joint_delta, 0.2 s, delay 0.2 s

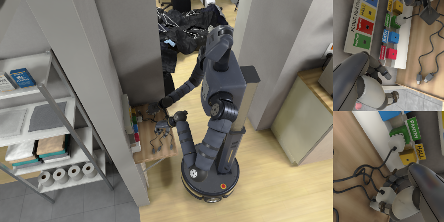R joints 8 20 -43 111 -21 -87 27, 448 -173 80, 3 -47 -88, 99 12 -2, 26, tips 15 28 124, 23 69 125, 5 69 125, -10 41 58, -21 40 52. L joints 30 40 -63 139 9 -91 28, 392 114 205, 23 29 -93, -79 61 0, 15, tips 15 -26 125, 15 -68 125, 6 -44 74, -10 -40 66, -21 -39 60. Torso joints 846. Base. Camera 331 887 1385, 1 -63 -78, -100 5 -6

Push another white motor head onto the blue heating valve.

R467531427585514541425485t502527490i499487496m500485494r499501499l500501499 L500501500500500501500501t500500500i500500500m500500500r500500500l500500500 B500500500
